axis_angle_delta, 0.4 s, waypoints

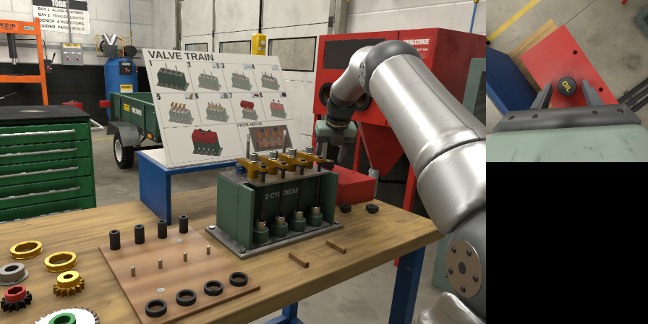R 686 -457 102, 34 -22 -91, -54 -84 0, 59. Base. Camera -55 367 366, 80 -54 -26, -55 -83 4

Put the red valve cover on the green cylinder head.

position: 0.3 -0.2 -2.0; rotation: -0.18 -0.65 -0.74 0.1
base: 0.0 0.0 0.0
